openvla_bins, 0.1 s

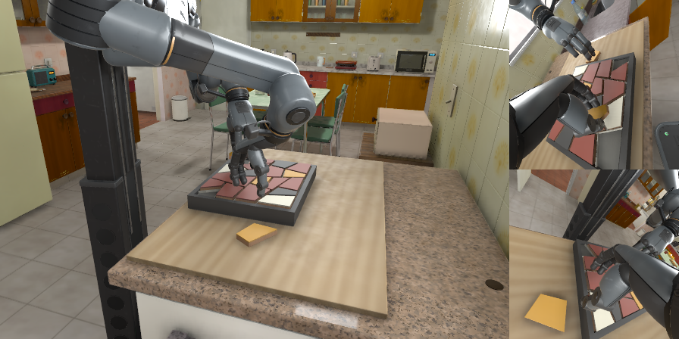R -10 32 783, -1 93 36, -60 -30 74, 59, tips 17 9 123, 27 84 125, 6 85 125, -13 40 67. L -45 -50 989, -4 90 42, -37 -41 83, 26, tips 17 -24 123, 25 -63 124, 6 -70 124, -14 -42 56. Base. Camera 414, 2 -93 -36

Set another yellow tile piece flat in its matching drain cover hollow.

131 135 117 128 121 126 156 128 128 128 128 128 128 128 128 128 128 128 128 120 135 109 130 141 134 29 128 128 128 128 128 128 128 128 128 128 128 128 128 128 128
